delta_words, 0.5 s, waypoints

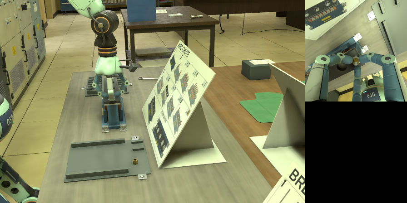R -152 423 1098, 1 100 0, -82 0 -58, 20, tips 0 -18 133, 16 6 133, -14 12 133. Base. Camera 530, -1 37 93, 100 3 0

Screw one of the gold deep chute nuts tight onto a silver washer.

R right 0 ccw 30 close 20t500507498i490497496m507492496
